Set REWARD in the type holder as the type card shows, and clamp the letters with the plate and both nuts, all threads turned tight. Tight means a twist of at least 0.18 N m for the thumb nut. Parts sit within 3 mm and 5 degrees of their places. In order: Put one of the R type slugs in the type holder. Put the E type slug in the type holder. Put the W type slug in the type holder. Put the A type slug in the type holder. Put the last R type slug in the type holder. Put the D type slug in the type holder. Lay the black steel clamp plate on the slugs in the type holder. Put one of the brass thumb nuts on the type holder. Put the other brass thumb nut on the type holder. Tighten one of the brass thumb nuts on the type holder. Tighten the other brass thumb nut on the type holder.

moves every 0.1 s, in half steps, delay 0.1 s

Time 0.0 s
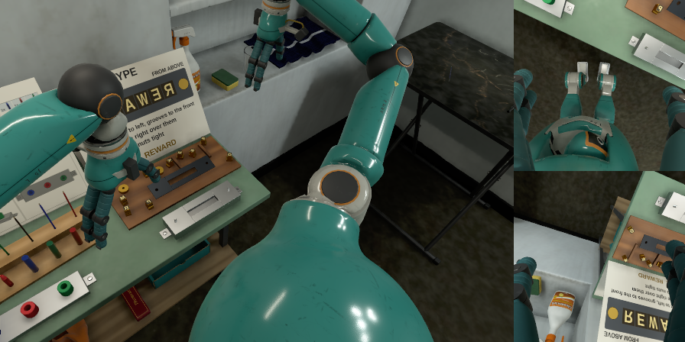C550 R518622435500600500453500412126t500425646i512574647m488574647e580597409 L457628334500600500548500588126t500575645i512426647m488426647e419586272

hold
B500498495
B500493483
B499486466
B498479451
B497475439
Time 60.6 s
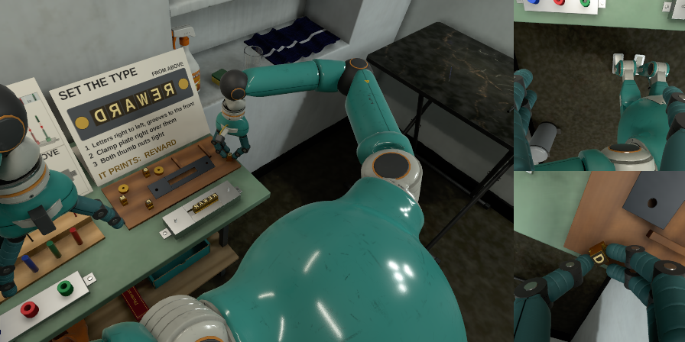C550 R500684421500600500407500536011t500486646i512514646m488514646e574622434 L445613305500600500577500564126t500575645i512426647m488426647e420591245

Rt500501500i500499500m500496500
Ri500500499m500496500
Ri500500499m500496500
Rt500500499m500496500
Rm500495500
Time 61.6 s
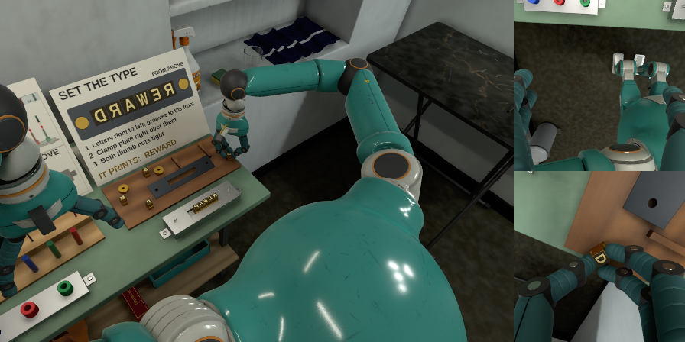C550 R500684421500600500406500535003t500490645i512514647m488506646e574622434 L445613305500600500577500564126t500575645i512426647m488426647e420591245

R479446457498446505500i500495498
R470458437496424506500
R463478427496412506500e458494496
R463494422495406507500
R463500422492406506500
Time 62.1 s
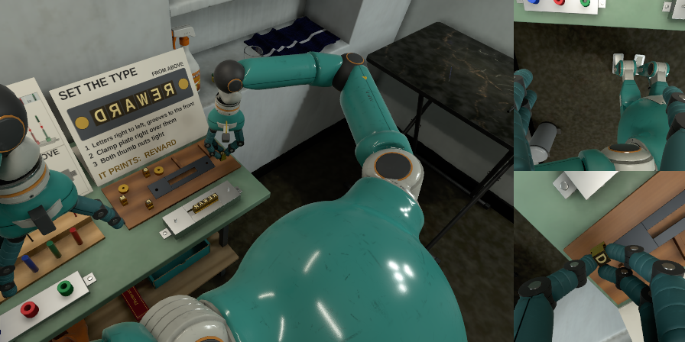C550 R494673409496600497402496482003t500490645i512514646m488506646e567619433 L445613305500600500577500564126t500575645i512426647m488426647e420591245

R463500427491406504500
R463500427491404504500
R462500425490404502500e427510477
R461500423491404500500e423506473
R460502421491408500500
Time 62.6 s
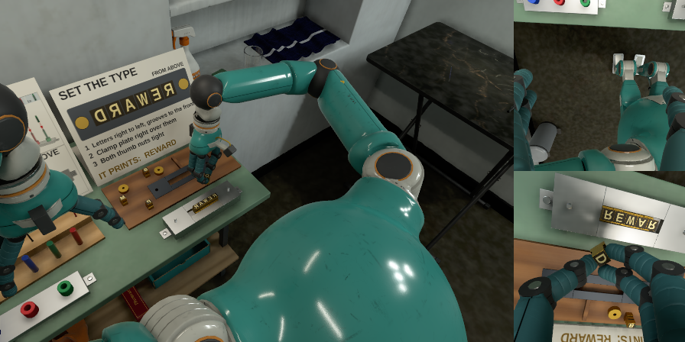C550 R484673388500599487452489413003t500490645i512514646m488506646e551622429 L445613305500600500577500564126t500575645i512426647m488426647e420591245

R459508420493414499500
R466516430495430498500
R478530453497452499500
R489530477498474501500
hold
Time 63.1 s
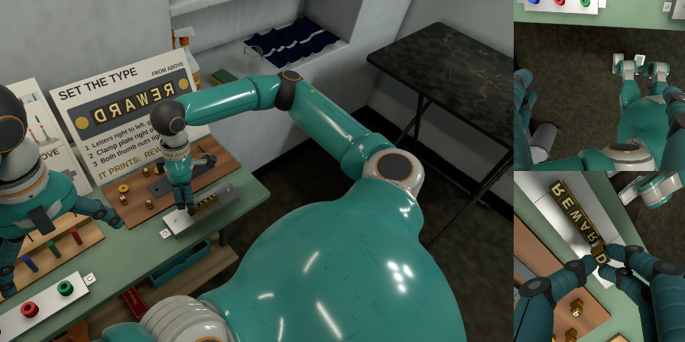C550 R475676370512598486518484403003t500490645i512514646m488506646e530627419 L445613305500600500577500564126t500575645i512426647m488426647e420591245

hold
R500500500
hold
R501502502498502496500
R503504505495506494500
R504506509493510490500
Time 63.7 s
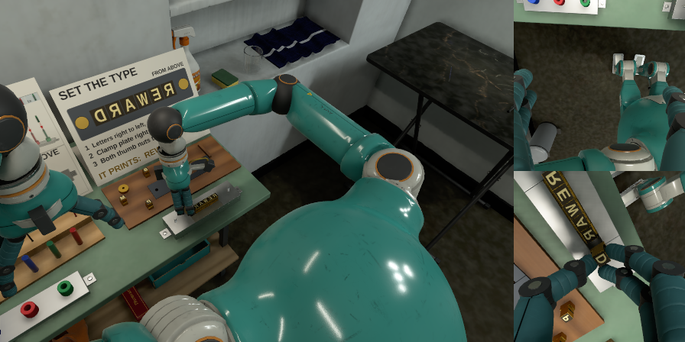C550 R475678369513598485522483404003t500490645i512514646m488506646e530628418 L445613305500600500577500564126t500575645i512426647m488426647e420591245

R502506510494512492500
R503504507496506495500
R502504504t500502500i500494498
R501504502500500500500
R500504500
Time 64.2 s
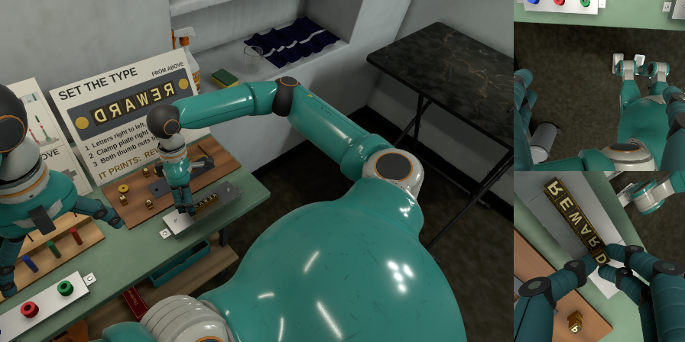C550 R476680371517596480515477404003t500490645i512514646m488506646e531630419 L445613305500600500577500564126t500575645i512426647m488426647e420591245

hold
R500502500504500503500t500504498m500499500
R500502500507500505500
R502500499511500508500
R503500496515500513500
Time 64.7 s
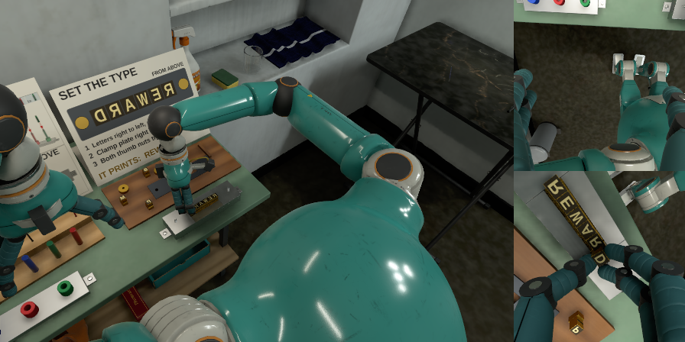C550 R476681371515597482515480403003t500489646i512513646m488505646e531630419 L445613305500600500577500564126t500575645i512426647m488426647e420591245

R505500496517500516500e507480505
R505502496515500513500
R503502496511500508500
R501506497
R502504499
